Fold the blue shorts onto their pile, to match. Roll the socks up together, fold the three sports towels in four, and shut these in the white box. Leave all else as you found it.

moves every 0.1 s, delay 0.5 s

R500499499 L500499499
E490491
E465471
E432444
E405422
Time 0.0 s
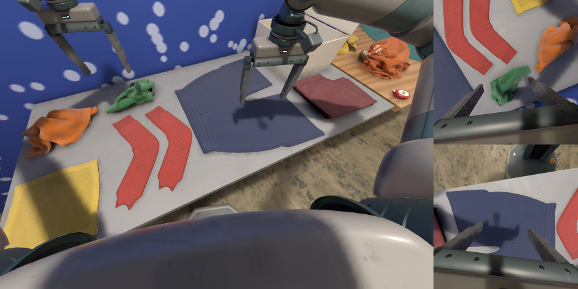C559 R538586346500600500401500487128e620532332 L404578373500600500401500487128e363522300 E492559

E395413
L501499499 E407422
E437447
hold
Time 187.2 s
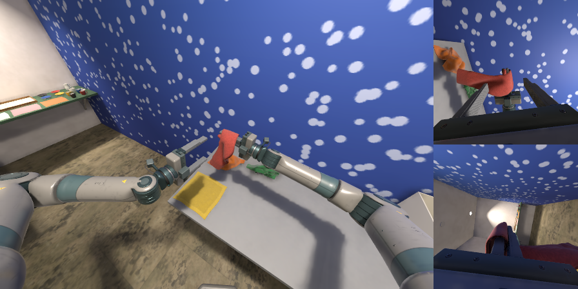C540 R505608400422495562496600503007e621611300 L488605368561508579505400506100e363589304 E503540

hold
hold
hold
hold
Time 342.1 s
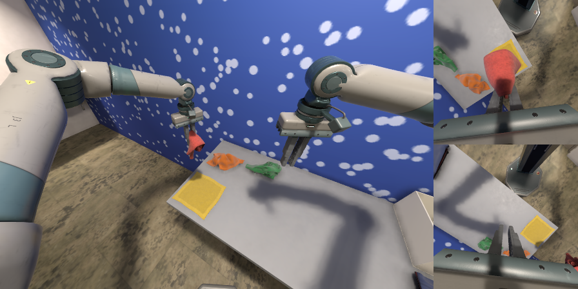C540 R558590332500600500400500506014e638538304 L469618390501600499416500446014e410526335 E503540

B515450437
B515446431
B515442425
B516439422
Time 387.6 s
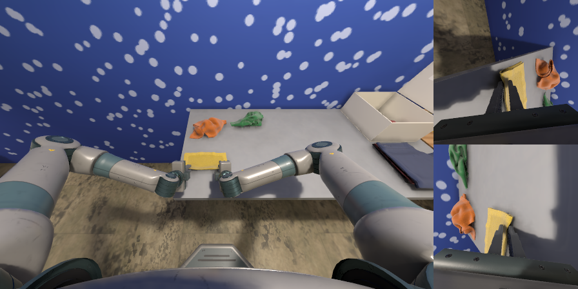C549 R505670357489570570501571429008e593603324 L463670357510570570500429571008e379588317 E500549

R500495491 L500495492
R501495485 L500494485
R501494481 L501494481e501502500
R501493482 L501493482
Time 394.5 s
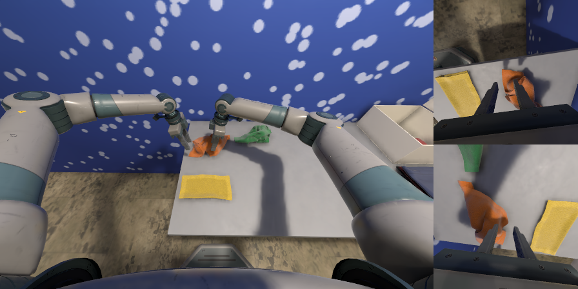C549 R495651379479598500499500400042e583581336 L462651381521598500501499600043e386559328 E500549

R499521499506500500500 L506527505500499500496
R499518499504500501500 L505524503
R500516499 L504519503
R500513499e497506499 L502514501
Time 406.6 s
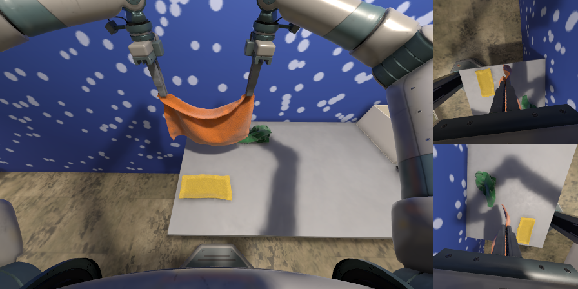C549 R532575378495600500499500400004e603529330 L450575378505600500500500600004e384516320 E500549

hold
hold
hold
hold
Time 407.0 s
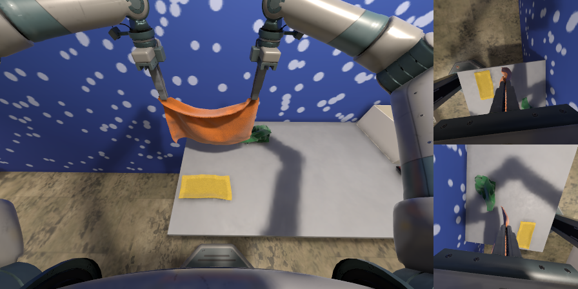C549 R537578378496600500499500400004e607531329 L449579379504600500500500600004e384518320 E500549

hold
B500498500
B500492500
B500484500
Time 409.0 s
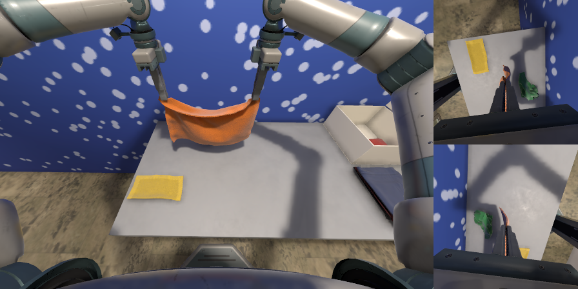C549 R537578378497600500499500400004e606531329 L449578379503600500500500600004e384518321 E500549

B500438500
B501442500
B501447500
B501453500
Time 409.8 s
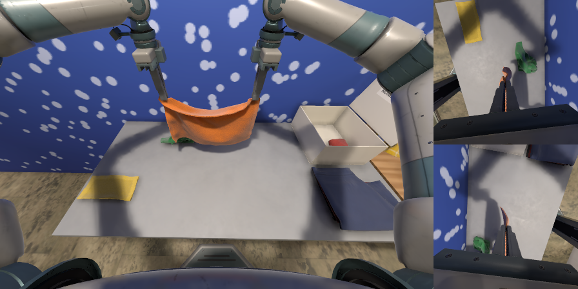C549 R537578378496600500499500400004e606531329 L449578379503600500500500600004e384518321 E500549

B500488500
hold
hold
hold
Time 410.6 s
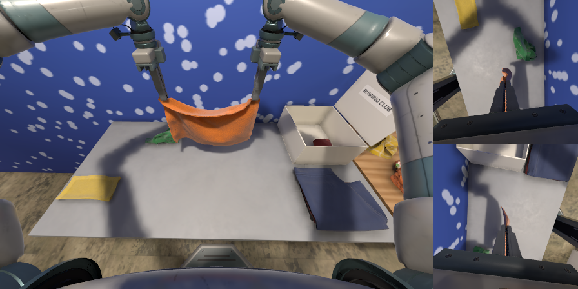C549 R537578378496600500499500400004e606531329 L449578379503600500500500600004e384518320 E500549

hold
hold
hold
hold
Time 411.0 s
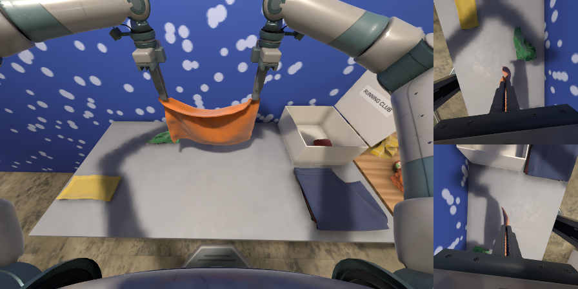C549 R537578378497600500499500400004e606531329 L449578379503600500500500600004e384518321 E500549

hold
hold
hold
hold
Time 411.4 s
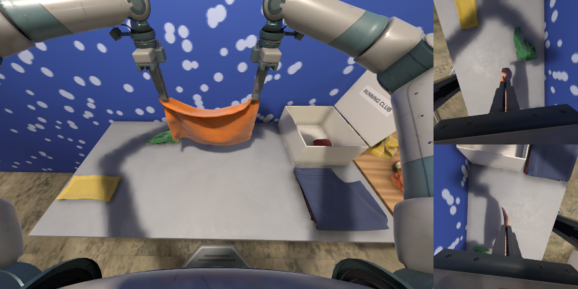C549 R537578378497600500499500400004e607531329 L449578379503600500500500600004e384518321 E500549

hold
R503505500 L501505500
R505512502500500499500 L501512503
R508520505 L501520505500500501500
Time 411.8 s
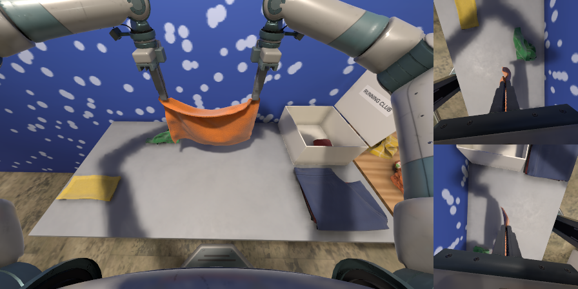C549 R537578378497600500499500400004e607531329 L449578379503600500500500600004e384518321 E500549

R508525506500500499500 L501524507
R510528507500500499500 L501528507500501502500
R510528506500500499500 L502528507
R510527506500500498500 L501527506e507514509
R509526506 L501525506501500501500e507512508
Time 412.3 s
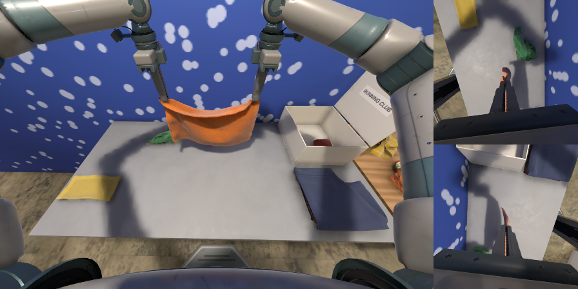C549 R538581379497600500499500400004e607534329 L449581380503600500500500600004e385520322 E500549

R508522505 L501522505e508510508
R507518504500500499500 L501518504500500501500
R505510502 L501510502
hold
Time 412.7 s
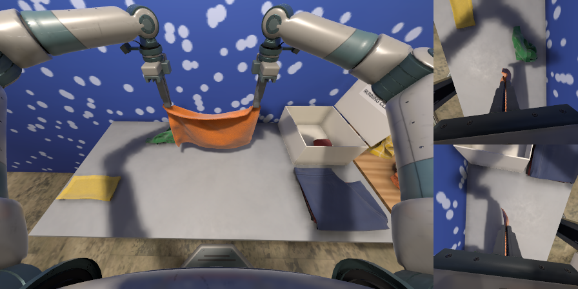C549 R542591381498600500499500400004e609539329 L450591382501600500501500600004e386525324 E500549

hold
hold
hold
hold
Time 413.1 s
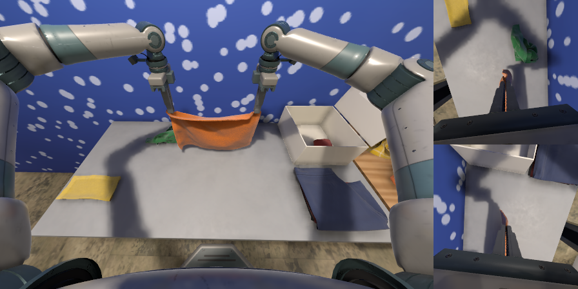C549 R544599384500600500499500400004e610543329 L450599385500600500501500600004e388528326 E500549

hold
hold
hold
hold
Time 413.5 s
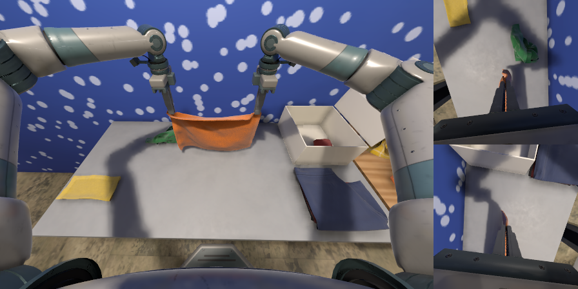C549 R545600384500600500499500400004e610543329 L450600385500600500501500600004e388528326 E500549

hold
hold
hold
hold
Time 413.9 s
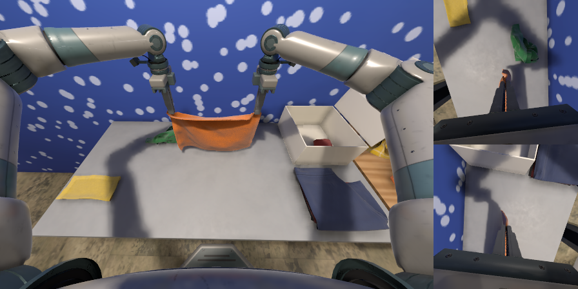C549 R545600384500600500499500400004e610543329 L450600385500600500501500600004e388528326 E500549

hold
hold
hold
hold
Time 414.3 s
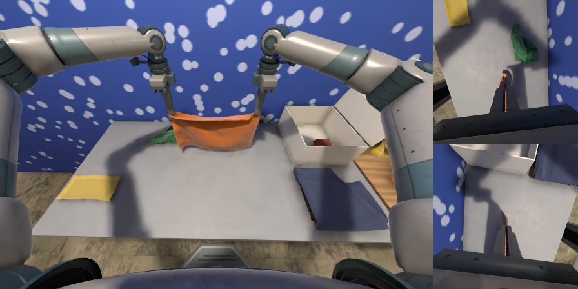C549 R545600384500600500499500400004e610543329 L450600385500600500501500600004e388528326 E500549

hold
R500503493 L500503493
R500508487 L500507487
R500512481 L499512481
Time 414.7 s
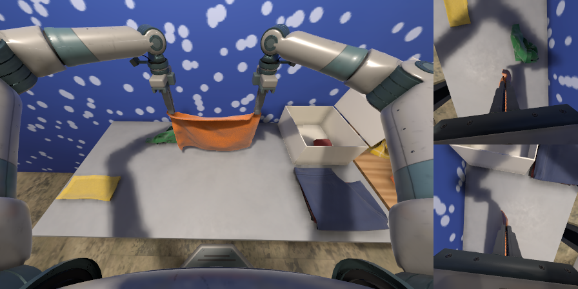C549 R545600384500600500499500400004e610543329 L450600385500600500501500600004e388528326 E500549

R500514478e510506495 L499514478
R501515476 L500516476
R501516475 L500516476
R500516475 L500516475
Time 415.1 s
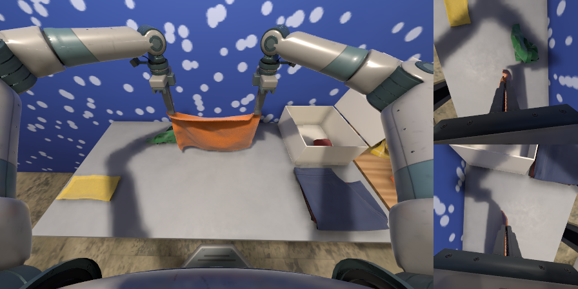C549 R545601382500600500499500400004e611544329 L450601383500600500501500600004e387528325 E500549

R500516475 L500515475
R500515474 L500515474
R500515473 L499515473e492505495
R500516472 L499516472
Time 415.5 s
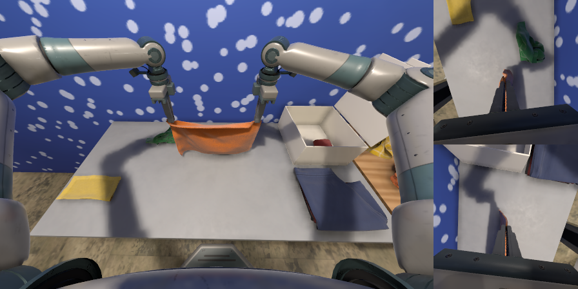C549 R545607375500600501499501400004e615547327 L450607376500600500501500600004e382531324 E500549

R500517473 L500516473
R500518474 L500518474
R500519475 L500520475
R500521475e507510495 L500521475
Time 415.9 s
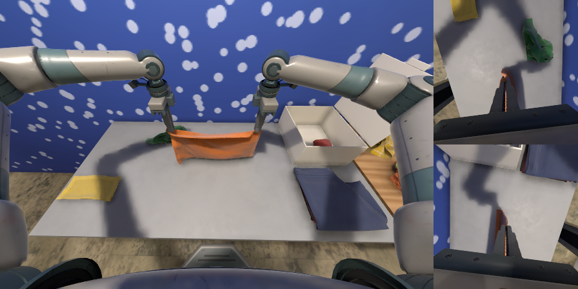C549 R545613366500600501499501400004e619550324 L450613367500600500501500600004e378533321 E500549

R500521476 L500521475
R500523476 L500522476
R500523475 L500523476
R500524476 L500524476
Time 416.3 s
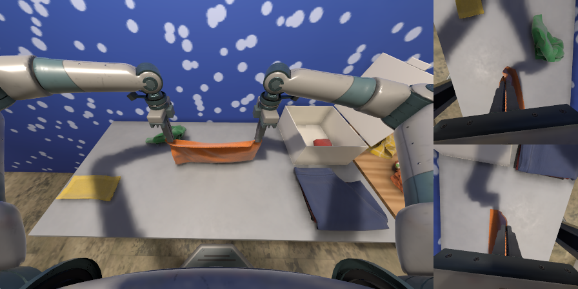C549 R545619357500600500499500400004e622554322 L450619358500600500501500600004e375536320 E500549

R500525476 L500525476e498512500
R500525477 L500525477
R500525477 L500525476
R500525477 L500525477
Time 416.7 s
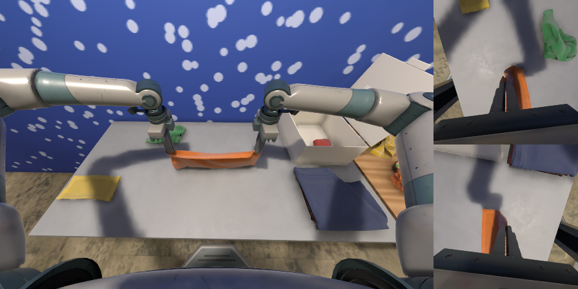C549 R544628348500600500499500400004e625558320 L450628349500600500501500600004e373540319 E500549

R500525476 L500525477
R500525477 L500525477
R500525477 L500524477
R500525476 L500524477
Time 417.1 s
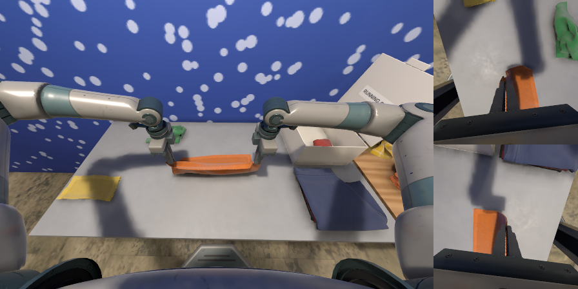C549 R544637340500600500499500400004e626564319 L450638341500600500501500600004e372545318 E500549

R500525476 L499525476
R499526475 L499526475e501518500
R499527475e501518495 L500527475
R500526475e500517495 L500526475
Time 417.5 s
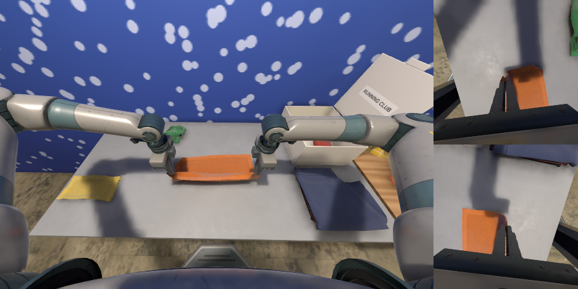C549 R544647332500600500499500400004e627570317 L450647333500600500501500600004e371551318 E500549

R500525476 L501525476
R500522479 L500522479
R500520482 L500520482
R500516486 L500516485
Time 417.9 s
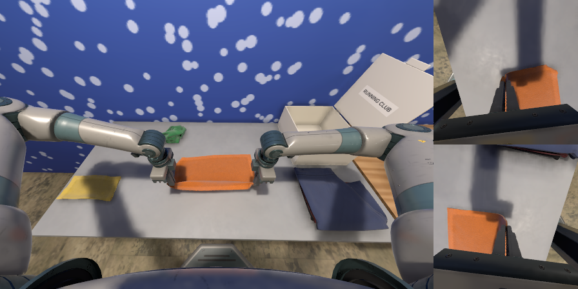C549 R544657324500600500499500400004e627577315 L449657325500600500501500600004e371558318 E500549

R500514488 L500515487
R500512489 L500512490
R500511490 L500511492
R500509492 L500509493
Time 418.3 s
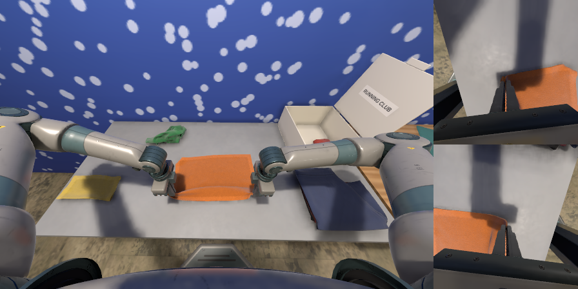C549 R544665316500600500499500400004e627583313 L449665317500600500501500600004e371565318 E500549

R500507494 L500508494
R500505496 L500504496
R500502498
hold
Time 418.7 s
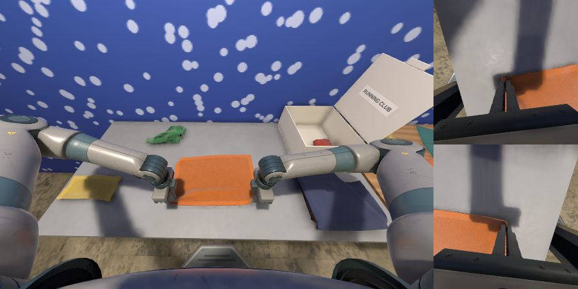C549 R544670312500600500499500400004e627587311 L449670314500600500501500600004e371570317 E500549

hold
R500500499500500500510 L499501498500500500510
R500500499500500500505 L499501498500500500504
R500500499500500500504 L499501498500500500509
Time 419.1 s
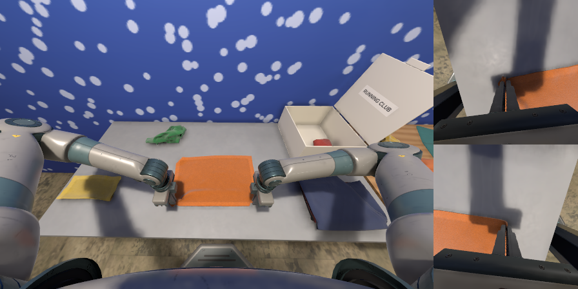C549 R544672311500600500499500400004e627589311 L449672312500600500501500600004e371572317 E500549

L500500499
hold
hold
R500499500500500500508 L500500499500500501508
hold
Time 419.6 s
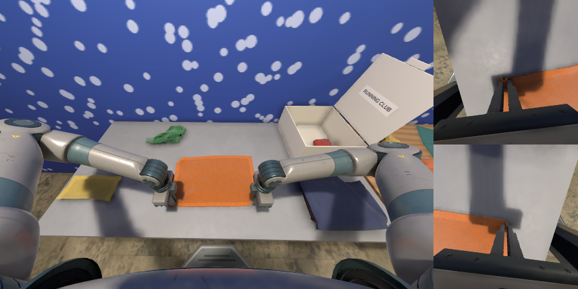C549 R544672311500600500499500400010e627589311 L449672312500600500501500600016e371572316 E500549

hold
hold
R500500499500500500508 L500500499500500500508
hold
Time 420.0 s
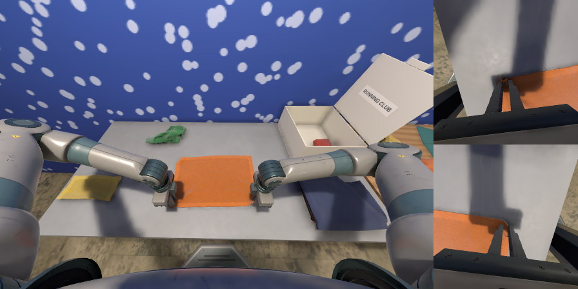C549 R544672311500600500499500400023e627589311 L449672312500600500501500600024e371572317 E500549

hold
hold
R500499499500500500508 L500500499500500500509
hold
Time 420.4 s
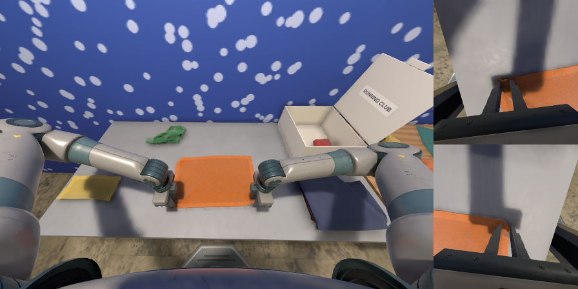C549 R544672311500600500499500400031e627589311 L449672312500600500501500600031e372572317 E500549

hold
hold
hold
hold
hold
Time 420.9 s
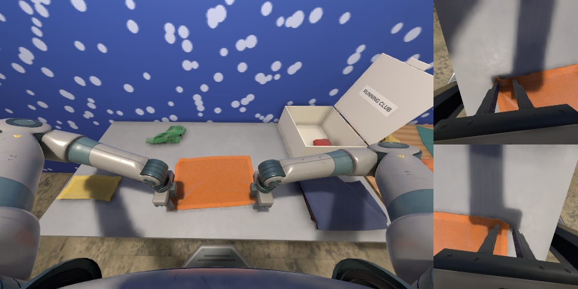C549 R544672311500600500499500400039e627589311 L449672312500600500501500600040e371572317 E500549

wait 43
R501496500 L500497500
R501490501 L500491501
R500482503 L500483503
R500475504 L500475505
R499472507 L500471508e499476503
R498472512 L501472512
R496474518500500500503 L504473518
R494474525 L507474524
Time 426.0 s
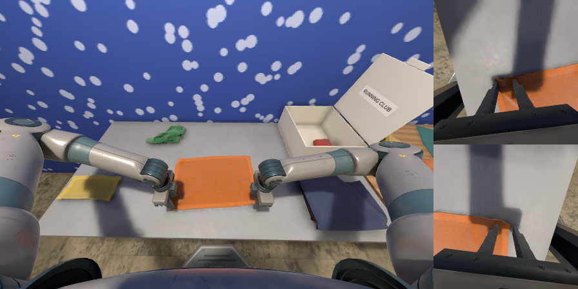C549 R544670312500600500499500400039e628587311 L449671312500600500501500600040e371570317 E500549

R491474529 L509474529500500500503
R490473532e489478515 L511474533
R489475533e486478516 L512475534
R489476533 L511476533
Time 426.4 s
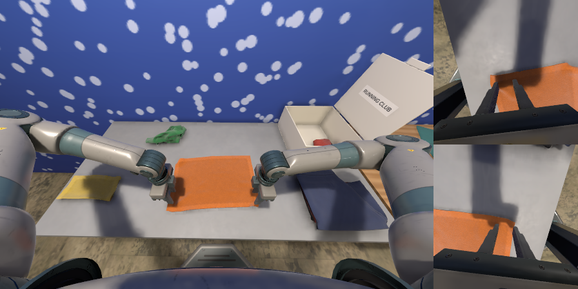C549 R544661315500600500499500400040e628581314 L450661316500600500501500600040e371562318 E500549

R490479530 L510479529
R492482525 L509482525
R494487518 L506487518
hold
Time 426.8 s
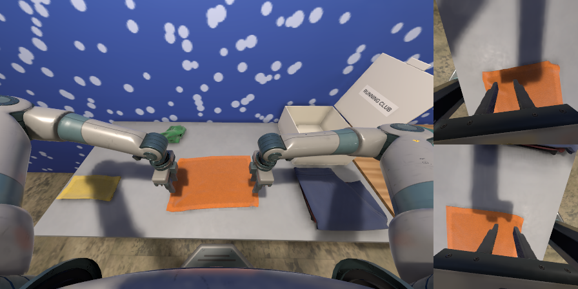C549 R540651327500600500499500400042e624573319 L453651328500600499501501600043e374554321 E500549

hold
L501499499
hold
hold
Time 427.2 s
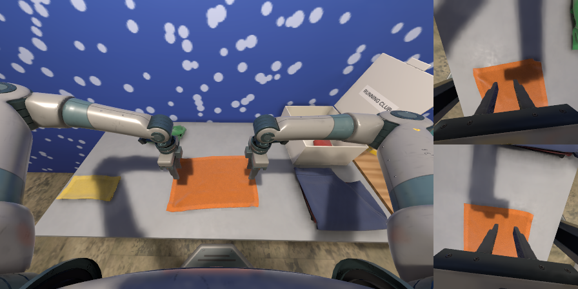C549 R537645336500600500499500400042e620569322 L456645337500600499501501600043e378550323 E500549

hold
hold
R500499500
hold
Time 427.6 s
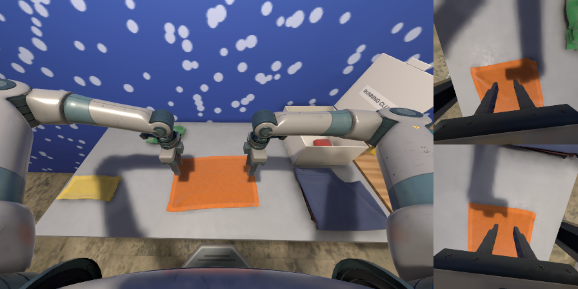C549 R537644338500600500499500400042e620568323 L457644339500600500501500600043e378549324 E500549

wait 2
R498510501 L501509499500499500500
R497521503500499500500 L502520498
R495532505500497499500 L504532497500497500500
R494537507500496500500 L505537498501497500500e512523507
R493540508501496500500 L506540497500496500500e512524507
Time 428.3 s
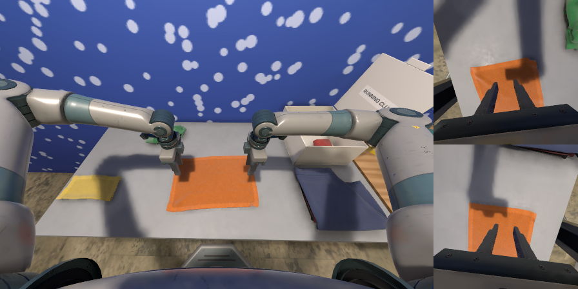C549 R537644338500600500499500400042e620568323 L457644339500600500501500600043e378549324 E500549

R494540507501497500500 L506539497500497500500
R495535505501497500500 L505535497500497500500
R496528504 L503529498
R498521501 L502522498
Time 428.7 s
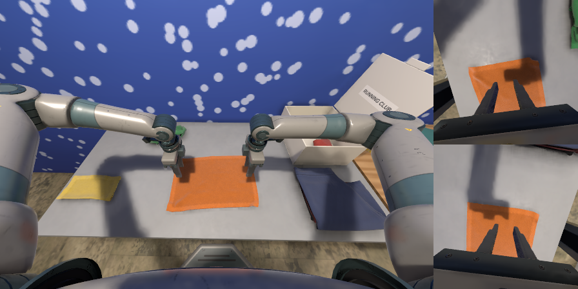C549 R536652340500600500501500400042e617574323 L458652339500600499499501600043e380556325 E500549

R499515500 L501516499
R500512499 L500511499
R500509499 L500509499
R500507500 L500507499
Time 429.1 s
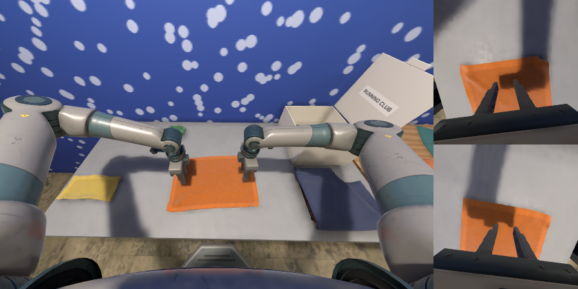C549 R533666342500600500505500400042e614581323 L460665338500600499495501600043e384564327 E500549

R500504499
L500502499
R500502499500500500493 L500502499500500500490
L500502499500500500490
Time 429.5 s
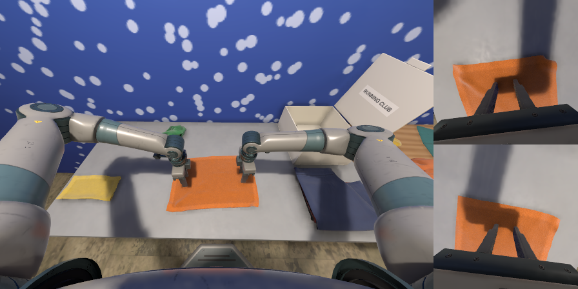C549 R533672343500600500506500400042e613585323 L460672338500600499494501600043e385568327 E500549

L500502499500500500490
L500502499500500500504
R500502499500500500493 L500502499500500500496
hold
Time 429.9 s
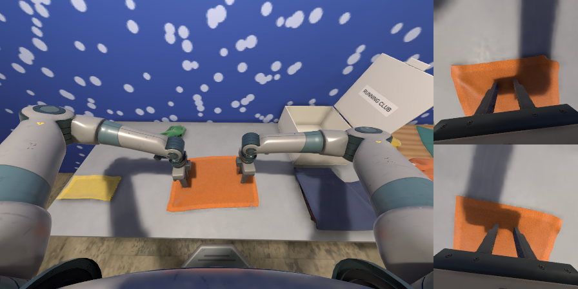C549 R533673343500600500506500400036e613585323 L460673338500600500494500600043e385569327 E500549

hold
hold
R501502499500500500493 L500502499500500500491
hold
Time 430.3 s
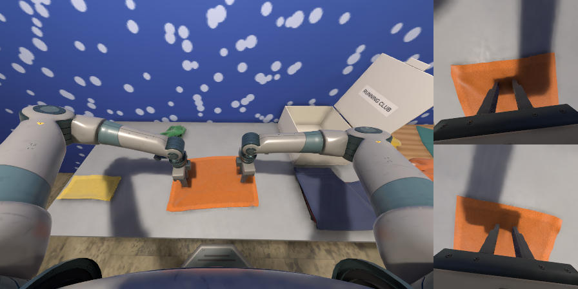C549 R533673343500600500506500400030e613585323 L460673338500600500494500600037e385569327 E500549

R501502499500500500494 L500502499500500500495
hold
R501502499500500500493 L500502499500499500492
hold
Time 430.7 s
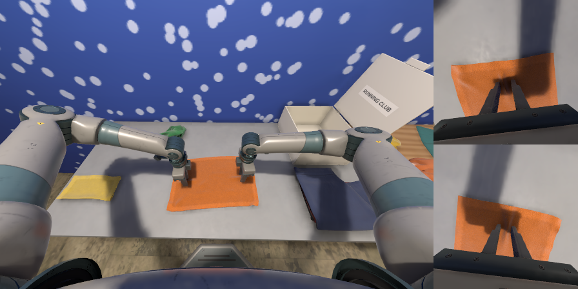C549 R533673343500600500506500400023e613585323 L460673338500600500494500600022e385569327 E500549

R501502498500500500495 L499502499500500500495
hold
L499502500
hold
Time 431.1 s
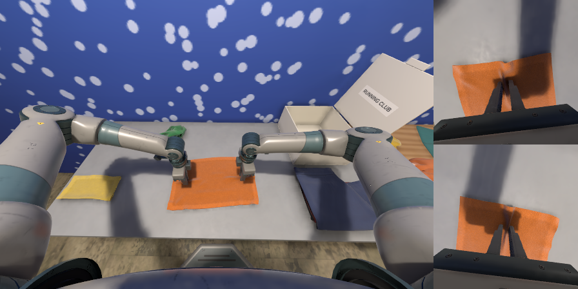C549 R533673344500600500506500400012e613585323 L460673338500600500494500600011e385569327 E500549

hold
hold
hold
hold
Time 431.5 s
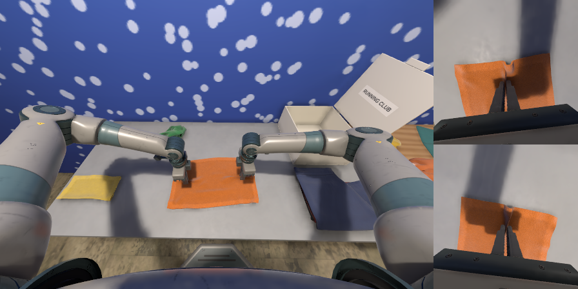C549 R533673343500600501506501400006e613585323 L460673338500600500494500600006e385569327 E500549

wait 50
R501498500499501499500 L499497501
R501493501499502499500 L499492503500502500500
R500487503500503500500 L500487505500503500490
R500482503500503500500 L500482505500504500500
R500478504500504500490 L500479505500503500500
R501478504e500485504 L500478506500503500500e499483503
R501478505500503500500 L500478507500503500500
R500479506 L500479508
R500479506 L500479509
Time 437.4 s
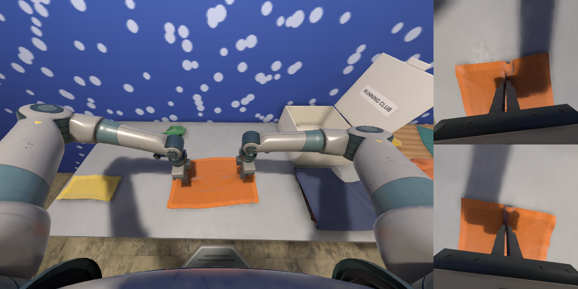C549 R533670344500600500503500400006e613583323 L460670339500600500497500600005e384566327 E500549

R500478507 L500479510
R500477508 L500478511
R500478509 L500477512
R500477510 L500477514
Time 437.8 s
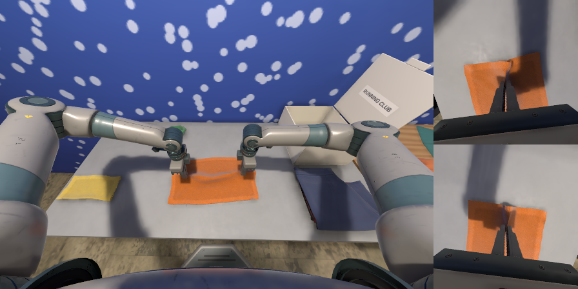C549 R533663346500600500500500400006e614578324 L460662342500600500500500600005e384560327 E500549

R500477511 L500477514
R500477512 L501477515
R500478512 L501478516
R500479513 L500479516e506486503
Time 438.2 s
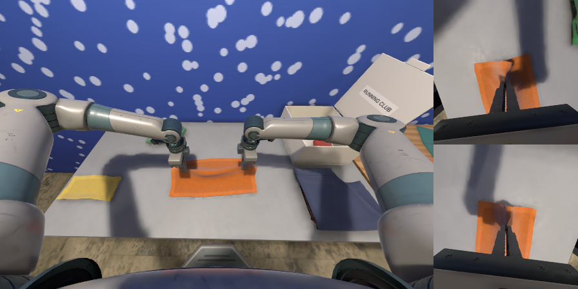C549 R533655349500600500499500400004e614574325 L460655346500600500501500600005e383555327 E500549

R500481513 L500481516
R501483513 L500483516
R500486512 L500485516
R500487514 L500487517
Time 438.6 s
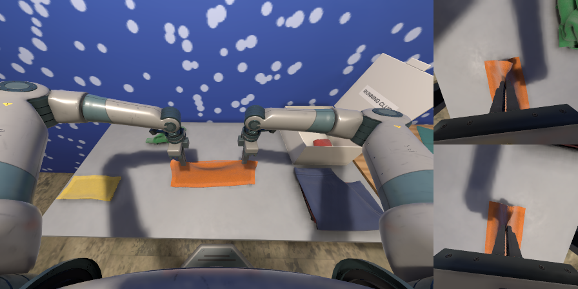C549 R533647353500600500499500400004e613569327 L460647351500600500501500600005e384551327 E500549

R500489515 L500489517
R501490516 L500491518
R501492515 L500492518
R500493514 L501493516
